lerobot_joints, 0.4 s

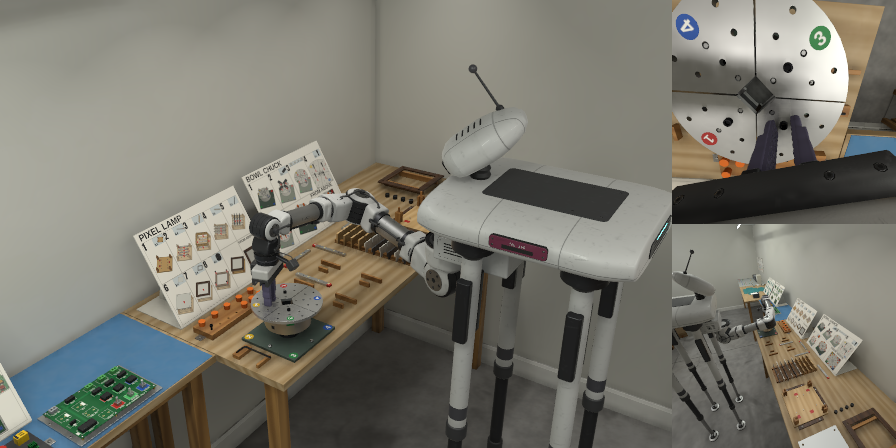R joints 19 102 -78 102 -76 99 -111, 645 270 986, 0 0 -100, -28 96 0, 17. Torso joints 580. Base. Camera -488 1559 2063, 51 -73 -45, -82 -57 -2
{"j1.pos": 18.9, "j2.pos": 102.1, "j3.pos": -77.9, "j4.pos": 102.0, "j5.pos": -75.5, "j6.pos": 98.9, "j7.pos": -111.0, "grip.pos": 16, "t1.pos": 580.4, "forward.pos": 0.0, "left.pos": 0.0, "turn_left.pos": 0.0}

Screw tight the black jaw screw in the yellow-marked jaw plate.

{"j1.pos": 18.8, "j2.pos": 101.8, "j3.pos": -77.7, "j4.pos": 102.0, "j5.pos": -75.9, "j6.pos": 99.2, "j7.pos": -114.4, "grip.pos": 0, "t1.pos": 580.5, "forward.pos": 0.0, "left.pos": 0.0, "turn_left.pos": 0.0}
